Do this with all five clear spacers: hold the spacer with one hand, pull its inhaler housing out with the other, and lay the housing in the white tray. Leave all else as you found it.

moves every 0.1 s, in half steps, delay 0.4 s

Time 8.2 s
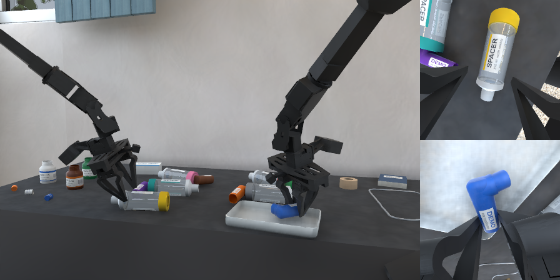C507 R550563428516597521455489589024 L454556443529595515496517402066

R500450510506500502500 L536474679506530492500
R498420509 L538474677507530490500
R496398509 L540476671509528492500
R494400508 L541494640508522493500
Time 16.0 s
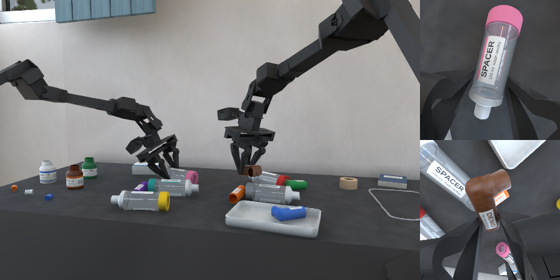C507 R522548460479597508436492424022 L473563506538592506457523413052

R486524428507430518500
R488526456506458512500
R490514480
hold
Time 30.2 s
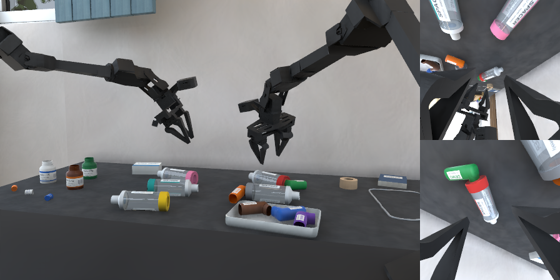C507 R542544487498593537427524436065 L489532490558582505510486599044

R501474516
hold
R501478516
R503496522507500500500
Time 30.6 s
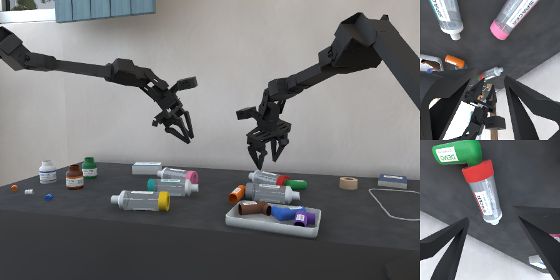C507 R542549492496593537430524433065 L489532490558582505510486599044

R503516532
R505534541509500502500
R504540545509500502500
R506528539
R503508532507500500460
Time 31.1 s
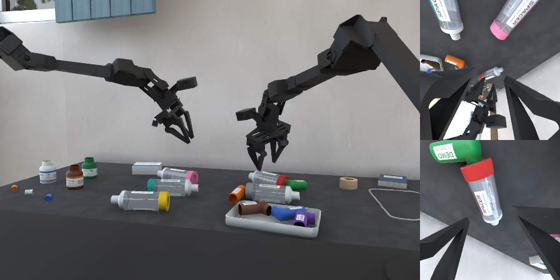C507 R541550493496593537430524433065 L489532490558582505510486599044

R502488524509500502460
R503478520509500502460
R502474517508500503490
R502468514506500502490 L506472502
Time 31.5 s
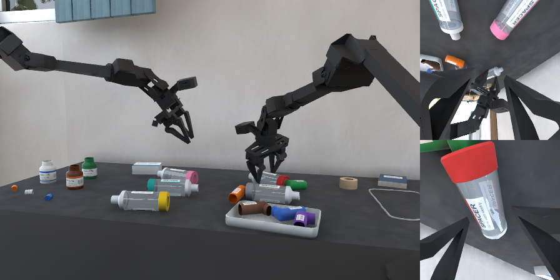C507 R541560497496593537430524433065 L489532490558582505510486599044

R502434514508500503490 L501474506504500495500
R498394513510498503500 L497476508
R479358504510478500500 L493478510
R456332492509454494500
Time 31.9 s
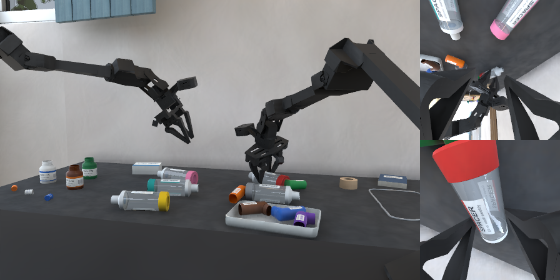C507 R541561498496592538430525433042 L489532490558582505510486599044

R436350475507424490500
R421390459502404487500
R414424451502390487500 L498468509
R415438450504386491500
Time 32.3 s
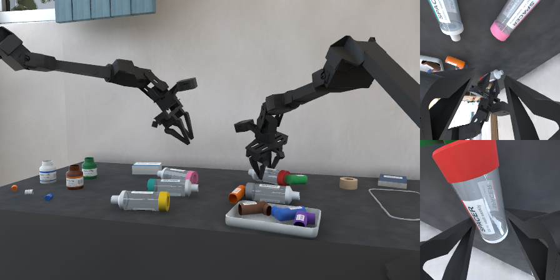C507 R541556497495593535435524428042 L488533490557582505511487599044

R419438452508386496500
R421438452510386500500
R421440449513386502500
R420444450515386506500
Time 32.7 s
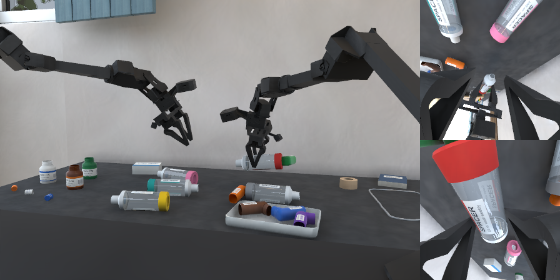C507 R531548489487596526484523404042 L488534490557582505511487599044

R418450449518386509500
R419460448518386513500
R422468447520388517500
R425476447520390520500
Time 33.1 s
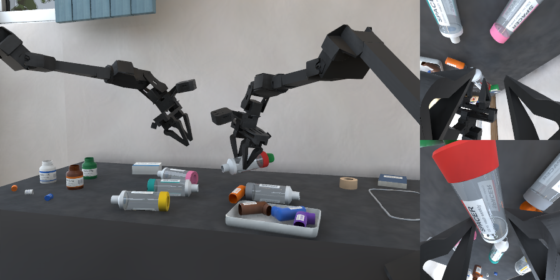C507 R520547481476596513547523415042 L488534490557582505511487599044

R431482452522402521500
R439488457518418519500
R455490469512446514500
R470488483507468510500
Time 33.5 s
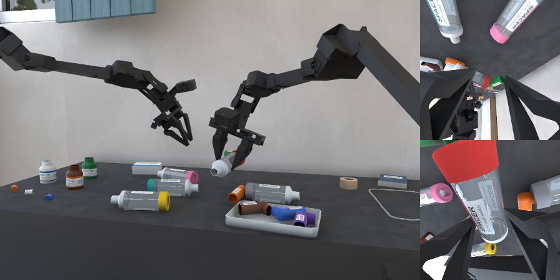C507 R509546472466594501587532462042 L488534490557582505511487599044

R483484492
hold
R490478503
hold
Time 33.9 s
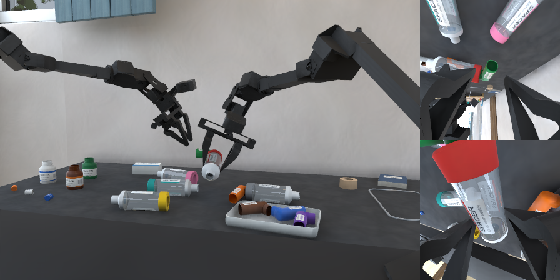C507 R502547466460591492591541505042 L488534490557582505511487599044

hold
L517486500502500497500
L535508496504502498500
L550530493
L558538489504504498500
L550522490
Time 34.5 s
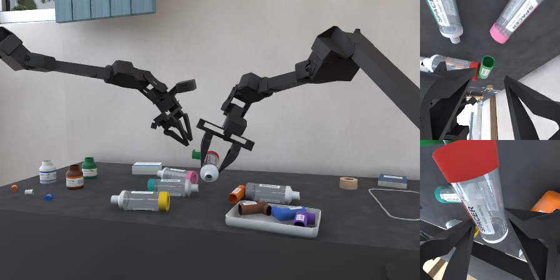C507 R501547465459591491591542508042 L488534490557582505511487599044

L535502496
hold
hold
hold
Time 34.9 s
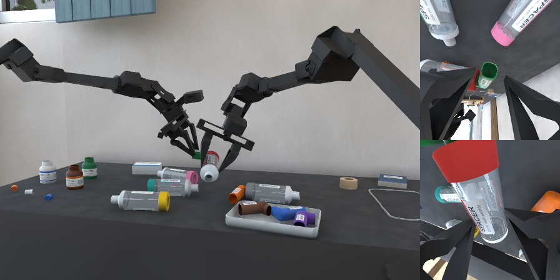C507 R501547465459591491591542508042 L493542490556583504512487598044

L509470502504498495460
L509470502504498495460
L509470502504500495471
hold
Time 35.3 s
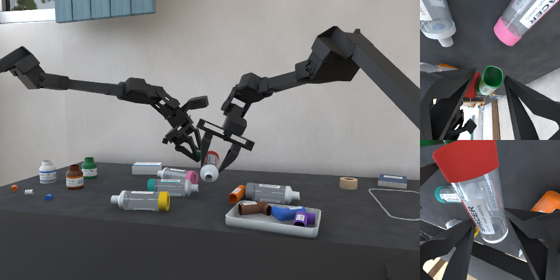C507 R501547465459591491591542508042 L495545489556583504512487598044

R492476504 L507468508504498495500
R492464501 L491456533503492492500
R490452497503498502500 L471444563503484492500
R490448493502498501500 L453432587499478492500
R490446490500498500500 L438422606499474492500
R490450487 L435406611510476490500
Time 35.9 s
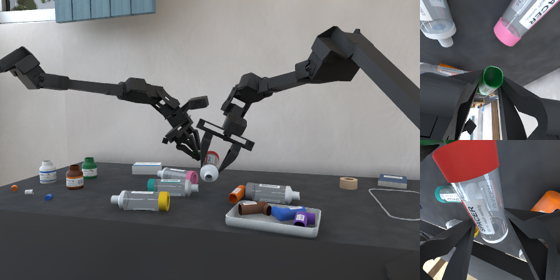C507 R501547465459591491590542508042 L495545489555583504512487598022

R491452486 L437392612524478488500
R492454487 L437388612535478486500
R492452487 L438384611538480486500
R493454490 L436404607521478488500
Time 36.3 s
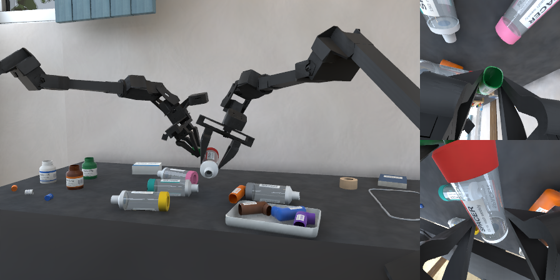C507 R501544465459591490590542508042 L495542489555584502510491599022

R494450501 L455446567495484494500
R494448505 L485466524488492496500
L502474504
hold
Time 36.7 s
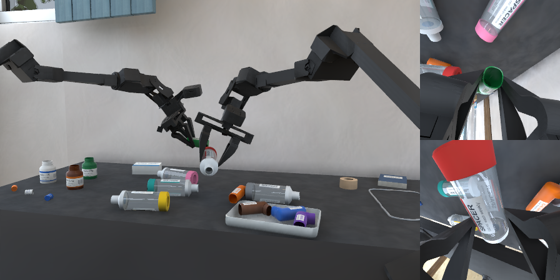C507 R500543463461591487591541508042 L489535500556581516503479598022

hold
R507452520506518499500 L505470506502498494500
R522456534504540495500
R543460549498568489500
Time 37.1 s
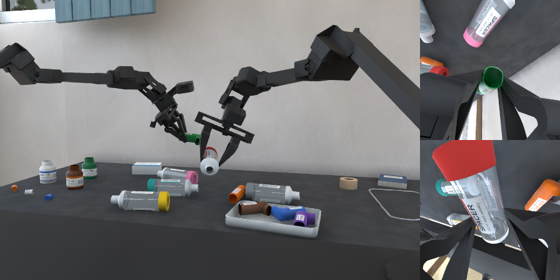C507 R501543462461591486591540507042 L485534504555583513498485599022

R561462563496590485500 L502468507
R575464570495608486500
R578464573497614488500 L506468502
R578464573500616490500 L521460476503502492500
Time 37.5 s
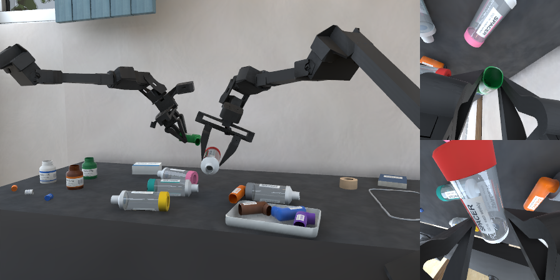C507 R502543464463592489593537495042 L485535504555583513498486599022

R578462573502616494500 L540454440503504490500
R575466573505618496500 L568458396500508490500
R574472575507618500500 L594450360500512487500
R575480573509618504500 L606456337496514485500
